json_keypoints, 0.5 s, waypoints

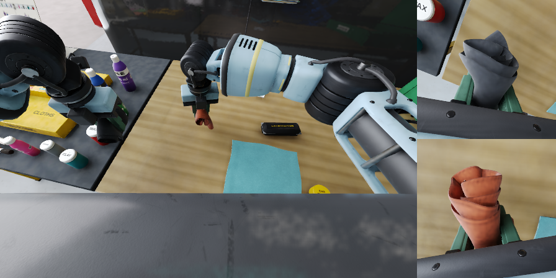R 539 28 99, 8 1 -100, 13 -99 0, 31. L 408 257 192, 10 1 -99, 2 -100 0, 30. Base. Head 0 58. Camera 165 -1 517, 53 0 -85, 0 -100 0
{"right": {"points": [529.9, 26.6, 218.9, 535.7, 52.9, 99.3, 542.2, 2.7, 99.3]}, "left": {"points": [396.0, 256.8, 311.6, 408.7, 232.5, 192.2, 407.8, 282.4, 192.3]}, "base": [0.0, 0.0, 0.000], "head": [0.002, 1.010]}

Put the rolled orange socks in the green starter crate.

{"right": {"points": [574.6, -47.2, 248.7, 591.3, -19.9, 130.4, 597.5, -69.7, 130.4]}, "left": {"points": [445.4, 194.1, 309.8, 465.4, 170.4, 191.2, 463.5, 219.8, 191.4]}, "base": [0.0, 0.5, 0.001], "head": [0.010, 0.997]}
